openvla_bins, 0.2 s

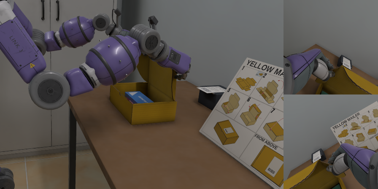R 117 -86 1004, 3 28 96, 96 26 -10, 0, tips 16 39 124, 21 51 124, 8 52 125, -13 52 121. L 17 -169 1233, 59 74 -32, -55 8 -83, 0, tips 16 -39 124, 21 -51 126, 5 -52 124, -12 -52 121. Base. Camera 1172, 8 -95 -31

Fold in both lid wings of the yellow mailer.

121 129 128 133 164 141 0 128 128 128 128 128 128 128 128 128 128 128 128 123 130 124 124 92 112 2 128 128 128 128 128 128 128 128 128 128 128 128 128 128 128
